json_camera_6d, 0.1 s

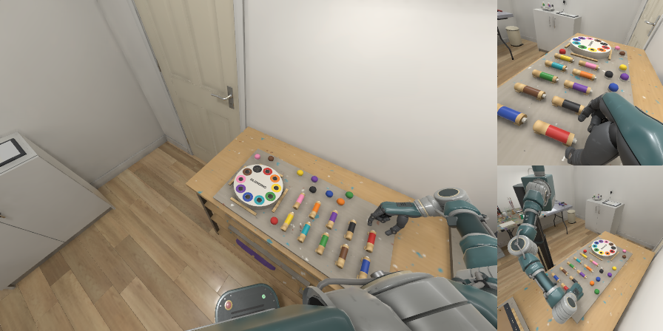R 502 238 643, -25 85 47, -82 -44 36, 29, tips 15 16 124, 15 77 125, 6 44 74, -10 40 66, -22 39 60. Base. Camera 716, 0 -63 -78
{"arm": {"position": [0.502, 0.238, 0.643], "rotation": [-0.510, 0.294, -0.809, -0.823, -0.439, 0.360], "gripper": 0.029, "thumb": [0.015, 0.016, 0.124], "index": [0.015, 0.077, 0.125], "middle": [0.006, 0.044, 0.074], "ring": [-0.010, 0.040, 0.066], "little": [-0.022, 0.039, 0.060]}, "base": [0.000, 0.000, 0.000]}

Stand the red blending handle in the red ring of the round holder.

{"arm": {"position": [0.502, 0.239, 0.641], "rotation": [-0.510, 0.294, -0.808, -0.824, -0.438, 0.360], "gripper": 0.030, "thumb": [0.015, 0.016, 0.124], "index": [0.015, 0.077, 0.125], "middle": [0.006, 0.044, 0.075], "ring": [-0.010, 0.040, 0.067], "little": [-0.021, 0.039, 0.060]}, "base": [0.000, 0.000, 0.000]}
